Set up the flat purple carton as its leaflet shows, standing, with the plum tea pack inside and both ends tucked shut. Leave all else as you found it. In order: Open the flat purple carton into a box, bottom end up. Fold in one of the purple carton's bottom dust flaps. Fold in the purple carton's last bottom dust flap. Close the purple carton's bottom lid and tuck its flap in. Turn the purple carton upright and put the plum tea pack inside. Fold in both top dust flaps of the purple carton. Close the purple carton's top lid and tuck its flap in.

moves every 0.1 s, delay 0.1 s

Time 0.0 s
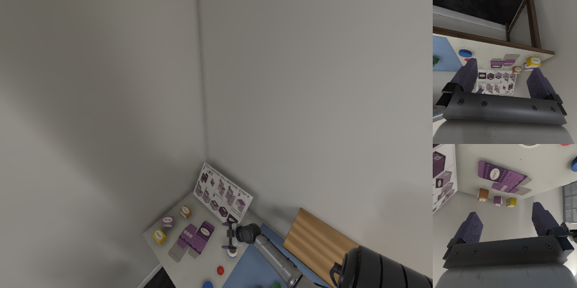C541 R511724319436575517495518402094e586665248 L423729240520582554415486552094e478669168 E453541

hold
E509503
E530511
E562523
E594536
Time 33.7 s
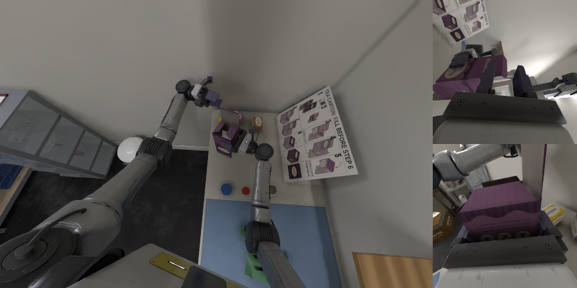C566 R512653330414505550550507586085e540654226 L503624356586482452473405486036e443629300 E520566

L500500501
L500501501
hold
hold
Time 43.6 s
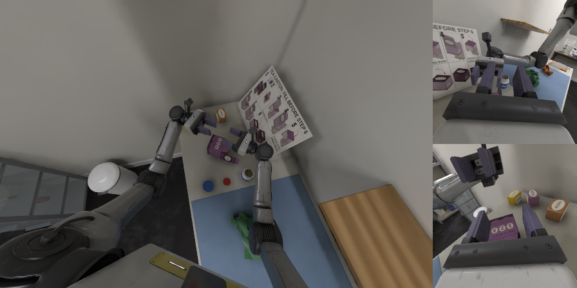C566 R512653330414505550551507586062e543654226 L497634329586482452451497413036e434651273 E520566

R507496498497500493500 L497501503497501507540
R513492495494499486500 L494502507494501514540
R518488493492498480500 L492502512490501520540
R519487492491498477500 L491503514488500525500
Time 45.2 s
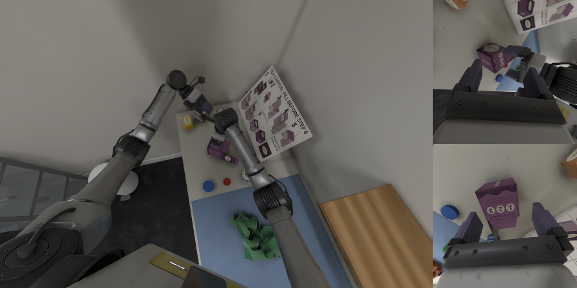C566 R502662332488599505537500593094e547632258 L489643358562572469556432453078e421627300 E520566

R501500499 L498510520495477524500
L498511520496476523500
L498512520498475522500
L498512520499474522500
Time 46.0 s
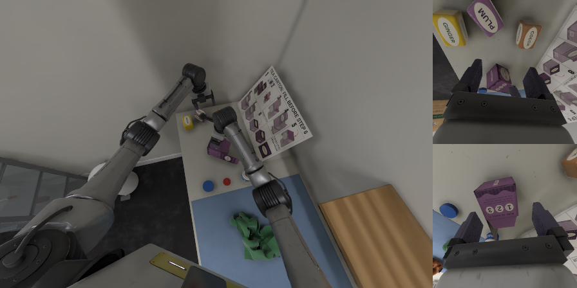C566 R503662332489599504536500593094e546631259 L486654376513599498595488528078e434617309 E520566

L494518511508472516500
L493518509510472515500
L493518506511473514500
L493517504511476512500
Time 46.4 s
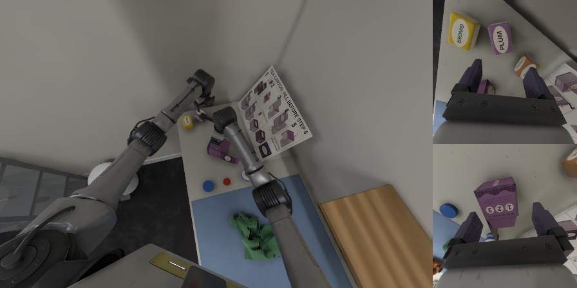C566 R503662332489599504536500593094e546631259 L483661380490599511579501561078e439617309 E520566

L494514503510480509500
L494510501509485507500
L497506500506492504500
L499502500502497501500
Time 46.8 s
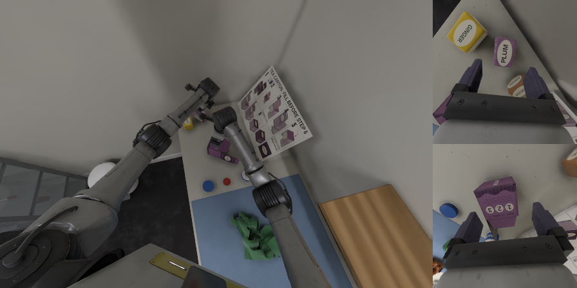C566 R503662332489599504536500593094e546631259 L481667381473594520559500581078e443620307 E520566

hold
hold
R498508493
R497515487500501500500
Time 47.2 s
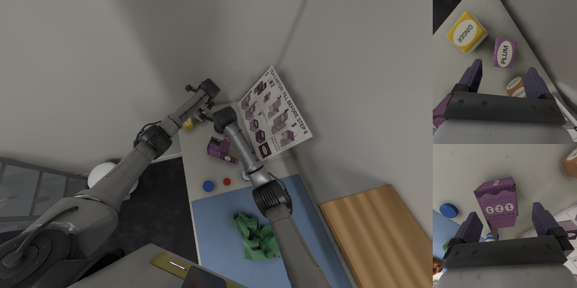C566 R503663332489599505536500593094e546631259 L481667381473594520558500581078e443620307 E520566

R499519490
R500519497
R500520500
R499523500
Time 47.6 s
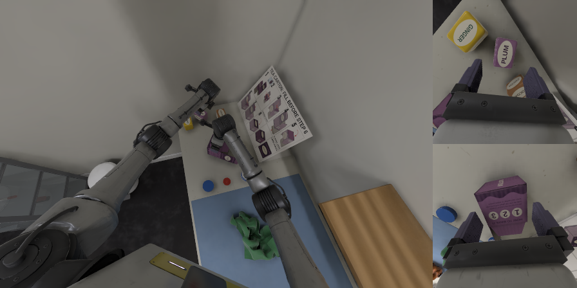C566 R502671329489599505537500593094e546634255 L481667381473594520558500581078e443620307 E520566

R500525499
R500524500
R500518501
R500512500
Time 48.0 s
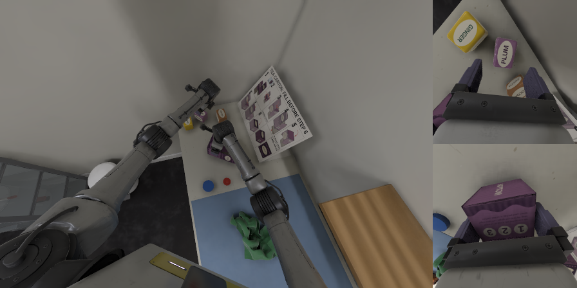C566 R502681328489599504537500593094e545636254 L481667381473594520558500581078e443620307 E520566

R500507500
hold
hold
R500499500500500500497
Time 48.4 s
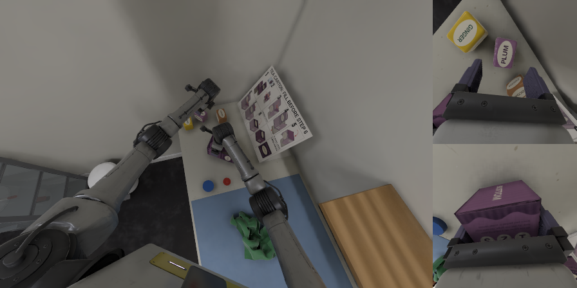C566 R502684328489599504537500593094e544636254 L481667381473594520558500581078e443620307 E520566

hold
hold
hold
hold
R500500500500500500497
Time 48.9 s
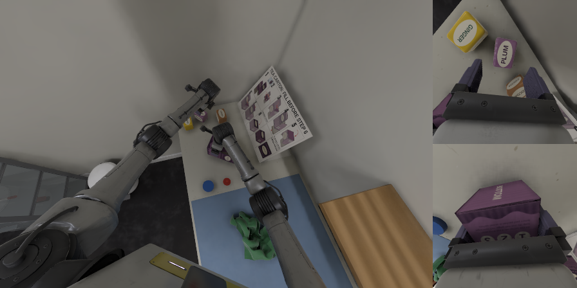C566 R502684328489599504537500593091e544636254 L481667381473594520558500581078e443620307 E520566

hold
R500500500500500500497
hold
R500500500500500500497
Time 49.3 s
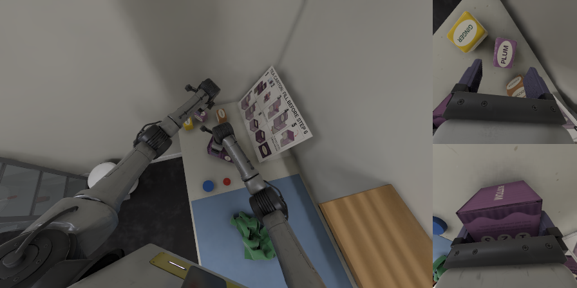C566 R502684328489599504537500593085e544636254 L481667381473594520558500581078e443620307 E520566

hold
hold
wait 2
Re505499502
Re513494507
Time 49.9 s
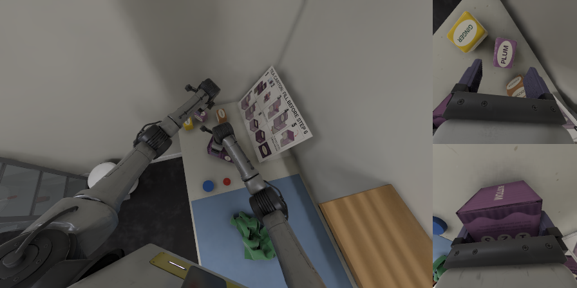C566 R502684328489599504537500593085e544636254 L481667381473594520558500581078e443620307 E520566

Re519488511
Re520485513
Re519483513
Re517482514
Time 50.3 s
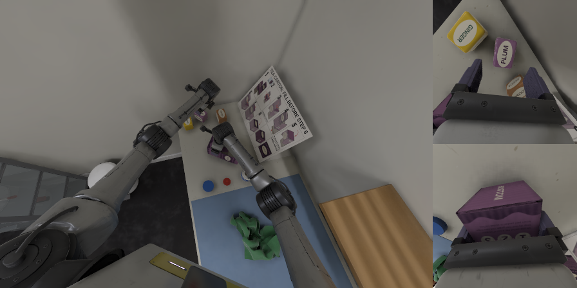C566 R502684328489599504537500593085e551632258 L481667381473594520558500581078e443620307 E520566

Re515481514
Re513480513
Re511478514
Re509477514
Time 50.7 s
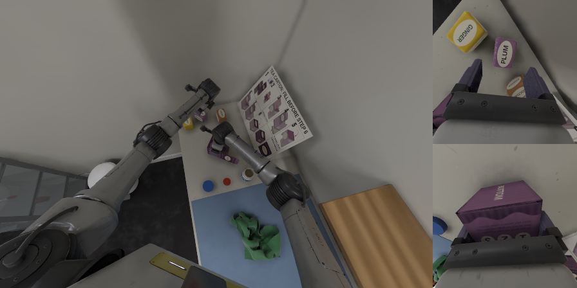C566 R502684328489599504537500593085e558623264 L481667381473594520558500581078e443620307 E520566

Re507476514
Re505475514
Re503475513
R501497500500504502500e506482508
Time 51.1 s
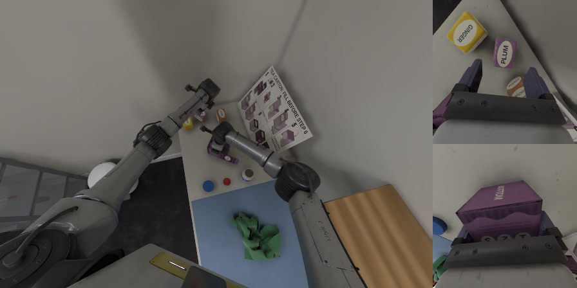C566 R502684328489599504537500593085e561613270 L481667381473594520558500581078e443620307 E520566

R502492500501512506500
R504487500500519509500
R502501499500500500500
hold
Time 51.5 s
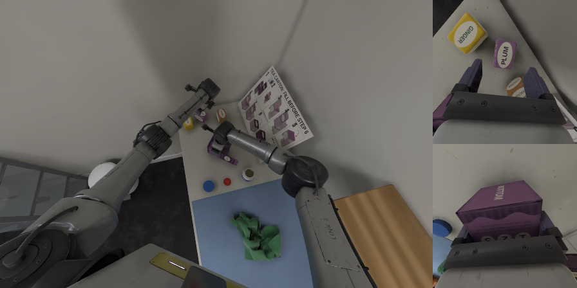C566 R502682328486599506543501590085e564608272 L480666381473594520558500581078e443620307 E520566

hold
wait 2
R502500499
Re499494503
Re499489505
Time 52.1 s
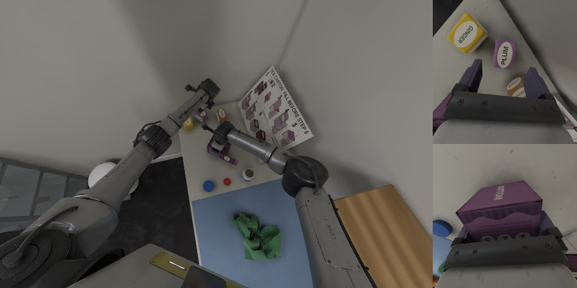C566 R502682328486599506544501590085e564607272 L480667381473594520558500581078e443620307 E520566

Re499488506
hold
hold
hold
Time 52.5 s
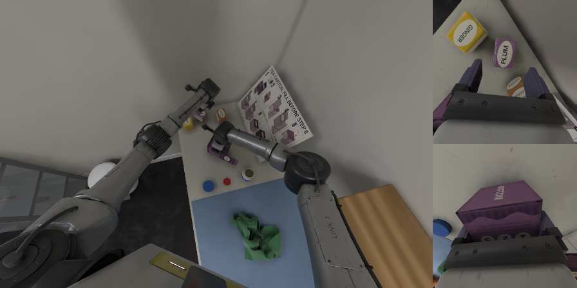C566 R502682328486599506543501590085e563604274 L480666381473594520558500581078e443620307 E520566

hold
L498517502500499500497
L496532503
L495536502
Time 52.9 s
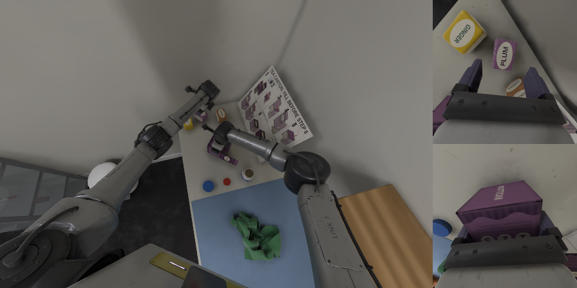C566 R502682328486599506543501590085e563604274 L480673382473594520558500582075e445620306 E520566

L496530503500500501497
L497521503
L499511502500500500497
L499505500
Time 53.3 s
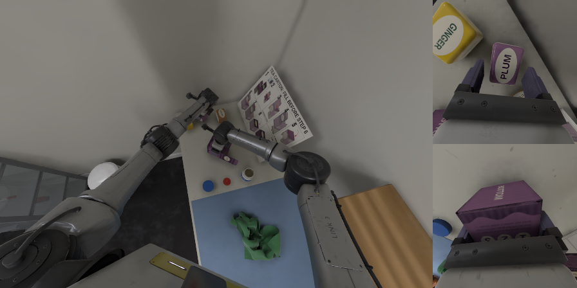C566 R502682328486599506543501590085e563604274 L478683383472594519558501582069e450620306 E520566

L499501500500500500497
hold
L500500500500500500497
hold
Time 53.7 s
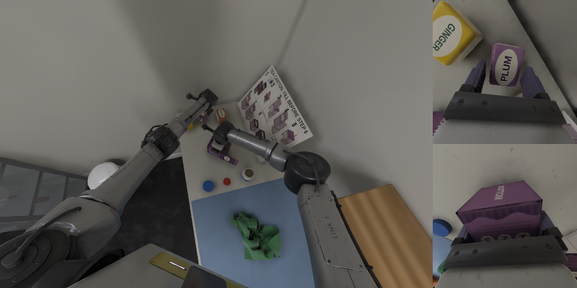C566 R502682328486599506543501590085e563604274 L478683383472594519558501582063e451620306 E520566

L500500500500500500497
L500500500
L500500500500500500497
hold
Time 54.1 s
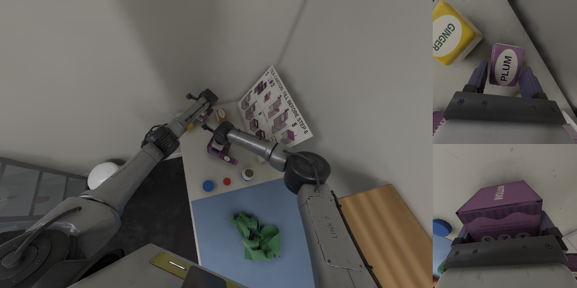C566 R502682328486599506543501590085e563604274 L478683383472594519558500582057e451620306 E520566

L500500500500500500497
hold
L500500500500500500497
hold
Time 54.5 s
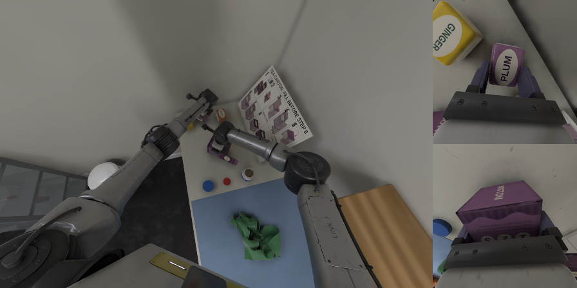C566 R502682328486599506543501590085e563604274 L478683383472594519558500582052e451620306 E520566

L500500500500500500497
hold
L500498500
L500487500
L500473500
L501460501501500499500
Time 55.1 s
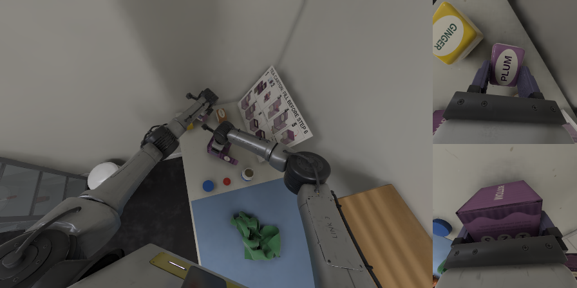C566 R502682328486599506543501590085e563604274 L478680382472594519558501582052e447620306 E520566

L504453500
L512448498503500499500e489492506
L522448496505500498500e496491506
L534455492505500497500e510492504
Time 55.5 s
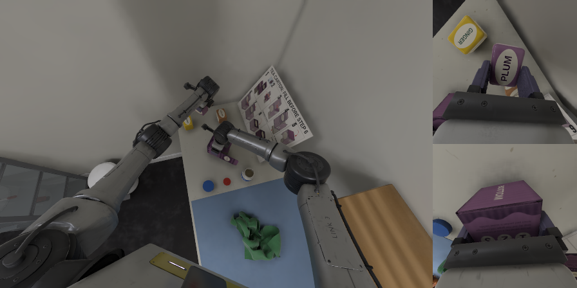C566 R502682328486599506543501590085e563604274 L482658382474594523558496582052e442618308 E520566

L544464489505500497500e521492502
L549473489505500497500e528492500
L547482489505500497500e529493499
L540488490504500498500
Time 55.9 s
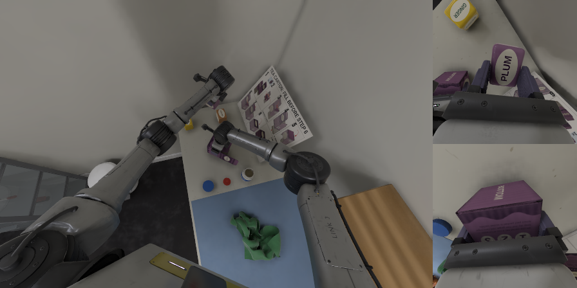C566 R502682328486599506543501590085e563604274 L501644377478593530557487581052e453615308 E520566

L532492492503500498500
L518495496
L506498499
hold
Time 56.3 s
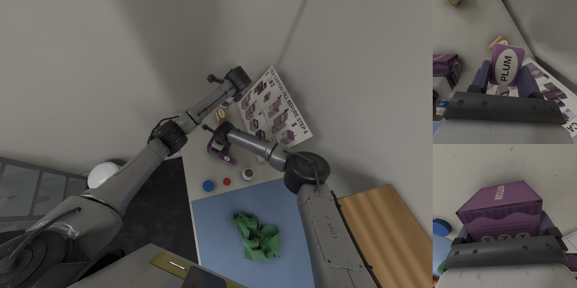C566 R502682328486599506543501590085e563604274 L512641374480592533557483580052e459613308 E520566

hold
B500500501
B500500509
B500500525
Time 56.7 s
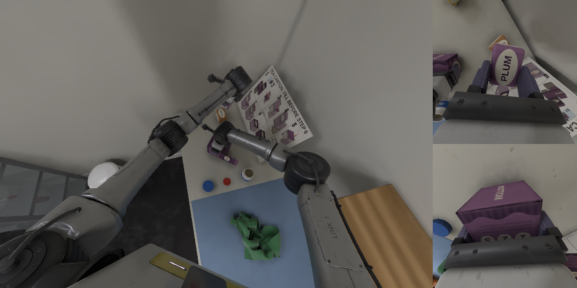C566 R502682328486599506543501590085e563604274 L512641374480592533557483580052e459613307 E520566

B500500542
B500500555
B500500562
B500500564
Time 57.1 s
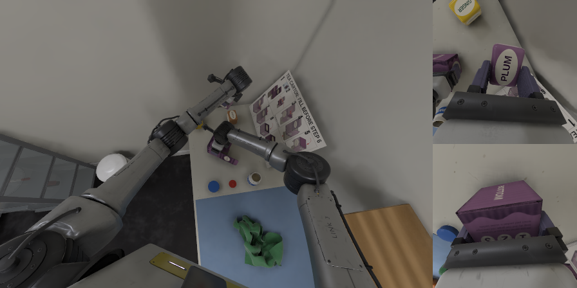C566 R502682328486599506543501590085e561604276 L512641374480592533557483580052e456613307 E520566

B500500561
B500500552
B500500538
B500500521
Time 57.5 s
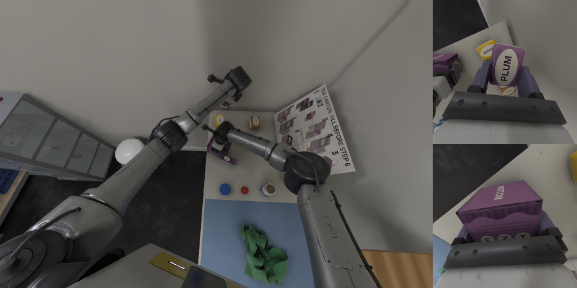C566 R502682328486599506543501590085e562604275 L512641374480592533557483580052e458613307 E520566

hold
hold
hold
hold
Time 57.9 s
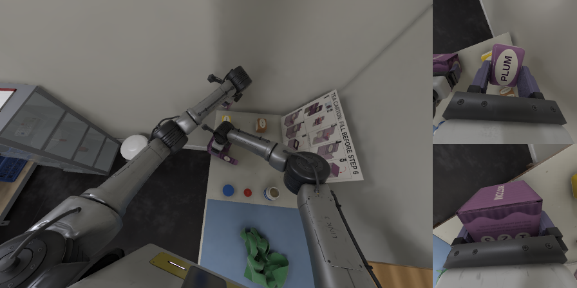C566 R502682328486599506543501590085e563604274 L512641374481592533557483580052e459613308 E520566

hold
Re501505498
Re501514493
Re501521490
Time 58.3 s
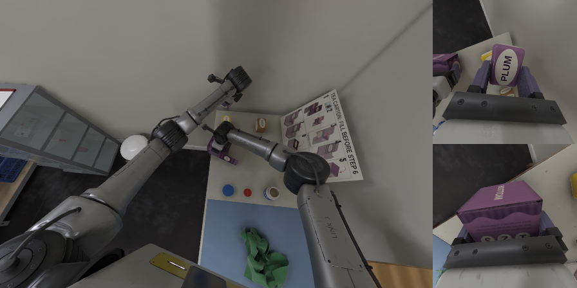C566 R502682328486599506543501590085e563607273 L512641374480592533557483580052e459613307 E520566

Re499523488
Re498523488
Re496522488
Re494522487
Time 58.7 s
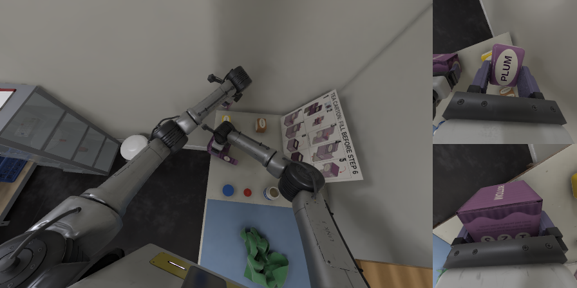C566 R502682328486599506543501590085e563614269 L512641374480592533557483580052e459613308 E520566

Re492521487
Re492518489
hold
hold
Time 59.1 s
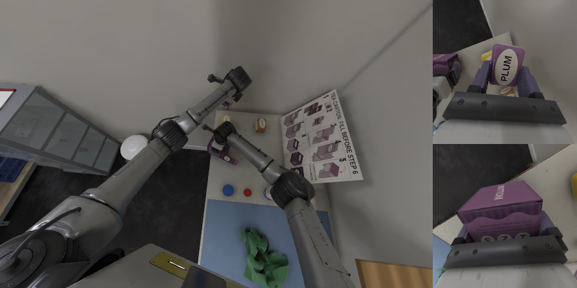C566 R502682328486599506543501590085e560623263 L512641374480592533557483580052e459613308 E520566

hold
R499497503500508504500
R498494506499516508500
R499493509498522511500
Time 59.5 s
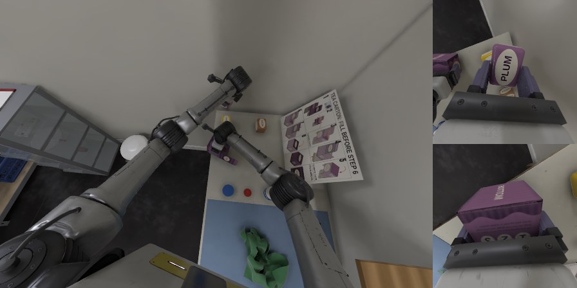C566 R502682329484598507548502588085e560624263 L512641374480592533557483580052e459613307 E520566

R499491511498526513500
R499490511496528515500
R498489512494530517500
R499489512492530518500
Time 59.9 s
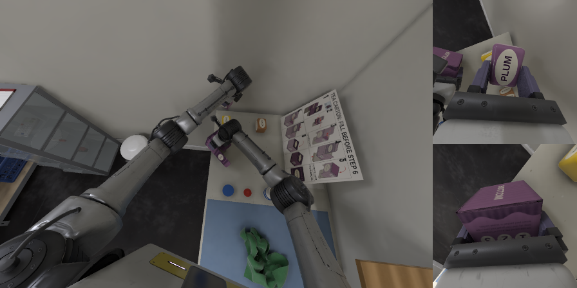C566 R501678333468594512575517564085e561627260 L512641374480592533557483580052e459613308 E520566

R500488513491529518500
R501489513489528519500
R502489512488528519500
R503489511486527520500
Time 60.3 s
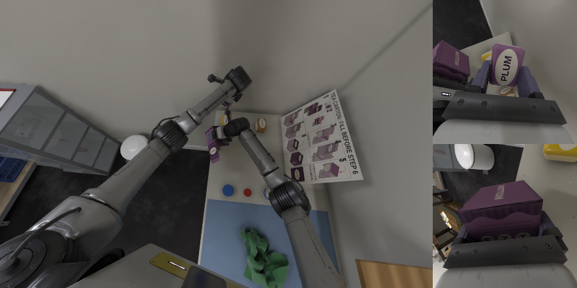C566 R501672339447583518585550516085e560632256 L512641374480592533557483580052e459613307 E520566

R504489511485526520500
R507491510484524520500
R510493508483523521500 L499499500500501500500
R512497504481522521500 L491497500499507501500
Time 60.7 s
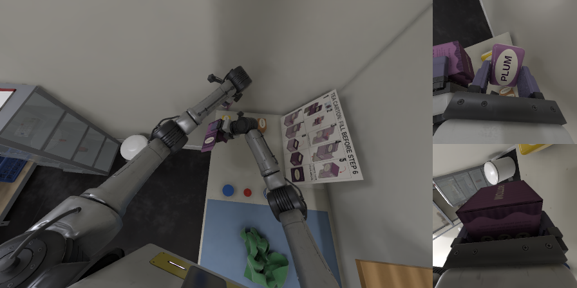C566 R504668344432569524563572471085e558634254 L512641374480592533557483580052e459613308 E520566

R512501500480520521500 L482495499497514502500
R510504497480519522500 L472492496496521502500
R509506495478518522500 L466489491496527502500
R508507493477516523500 L464487483496531503500
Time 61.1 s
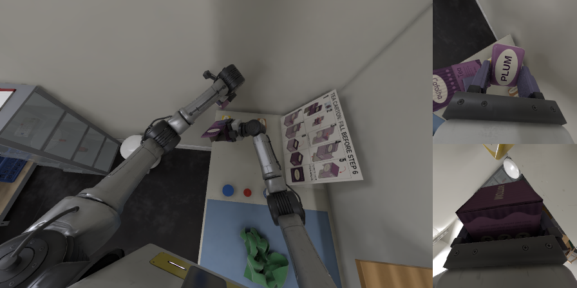C566 R509668344419552528523571434085e557639249 L503638373487593534576488564052e444617309 E520566

R507508493477514523500 L465486476496533504500
R506510492476512523500 L471485469498535504500e447502497
R505509492475511523500 L477486463499535504500
R504509492475509523500 L484489458499535504500
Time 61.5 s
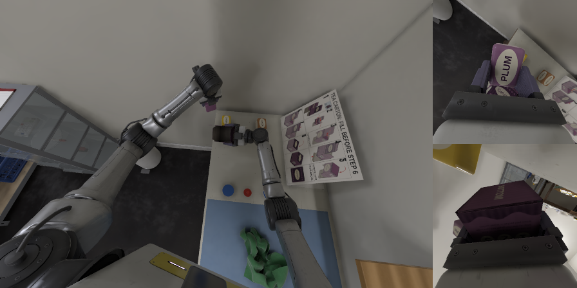C566 R512671341411534530489548413085e556641246 L490633364497594534597493525052e427619308 E520566

R504509491476507522500 L493492455500534504500e463495494
R504510491480505518500 L503499454500528503500e473493497
R503511492486503512500 L511505455500519502500e488501496
R503511492493501506500 L521513460500510501500e506511495
